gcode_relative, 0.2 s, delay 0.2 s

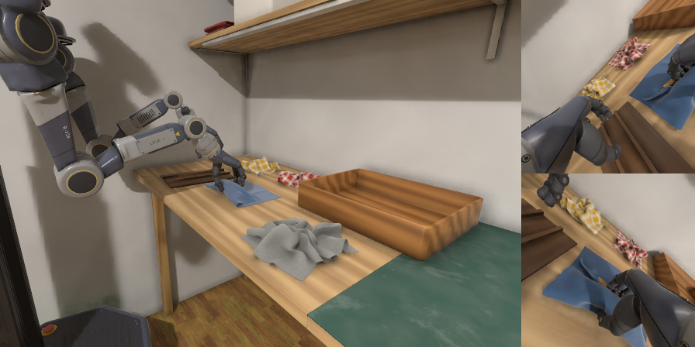R 531 -63 781, 2 0 -100, 99 13 2, 32, tips 15 26 123, 21 72 125, 4 72 125, -12 70 121, -28 72 110. L 532 142 853, 1 0 -100, -100 10 -1, 50, tips 15 -14 124, 24 -79 126, 6 -80 125, -10 -40 66, -21 -39 60. Base. Camera 226 -893 1070, 44 86 -27, 89 -46 1

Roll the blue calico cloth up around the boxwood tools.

T1 G91 G1 X0.1 Y-0.2 Z-0.5 A0.0 B0.0 C0.0 S31.6
T1 M100 (thumb) -0.1 -1.5 1.0
T1 M100 (middle) 0.0 -1.0 0.1
T1 M100 (ring) 0.0 -2.4 0.0
T1 M100 (little) -0.2 -1.4 0.0
T2 G91 G1 X0.0 Y0.0 Z0.0 A0.0 B0.0 C0.0 S50.3
